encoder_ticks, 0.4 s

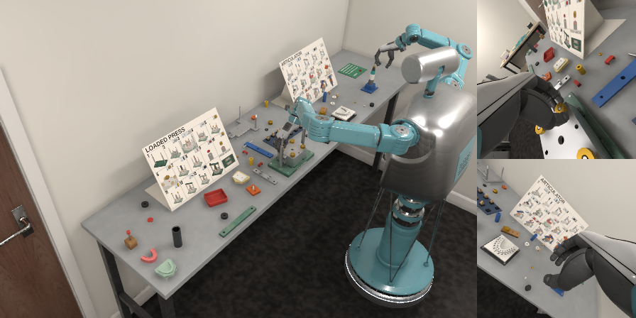R joints 133 81 -94 124 87 -85 43, 432 -350 297, 0 0 -100, 100 0 0, 29, tips 15 25 124, 23 69 125, 7 69 125. L joints 104 36 -109 85 70 -102 135, 554 324 89, 0 0 -100, -4 -100 0, 20, tips 18 -30 124, 24 -64 125, 5 -65 125. Torso joints 287. Base. Camera -367 1674 1388, 51 -57 -64, -75 -66 0
3566,2967,978,3455,3032,1078,2536,29,15,25,124,23,69,125,7,69,125,3229,2463,813,3014,2845,887,3585,20,18,-30,124,24,-64,125,5,-65,125,287,0,0,2048

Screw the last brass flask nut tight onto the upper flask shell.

3565,2968,977,3456,3031,1080,2537,29,15,25,124,23,69,125,7,69,125,3236,2461,801,3015,2852,900,3588,16,16,-33,124,24,-62,125,6,-64,125,288,0,0,2048
